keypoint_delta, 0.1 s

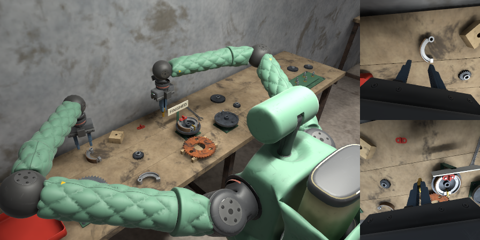R -79 786 1162, -1 100 0, 71 0 71, 6. L -425 846 960, 0 100 -1, 91 0 41, 44. Camera 1777, 0 59 80, 100 0 0

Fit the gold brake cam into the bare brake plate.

R556501509507500504499499496 L494527521498501499497500503
